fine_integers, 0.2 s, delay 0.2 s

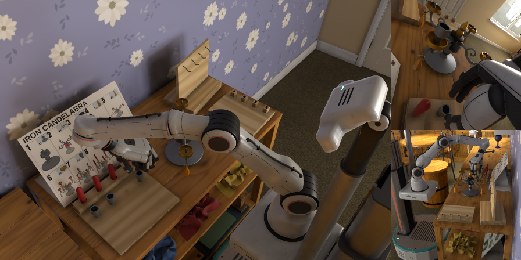R 584 228 97, 0 0 -100, -52 -85 0, 39, tips 21 36 177, 34 96 178, 9 96 178, -14 57 94, -31 55 85. Base. Camera -103 727 1154, 44 -53 -72, -76 -65 1
58424,22782,9744,30235,-8500,-50,3862,2108,3645,17683,3421,9646,17834,918,9628,17839,-1391,5713,9388,-3057,5542,8460,0,0,0

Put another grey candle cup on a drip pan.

58484,22718,6560,30246,-8491,-54,3878,2129,3614,17679,3419,9650,17832,916,9632,17835,-1395,5717,9323,-3028,5544,8462,3,4,-1
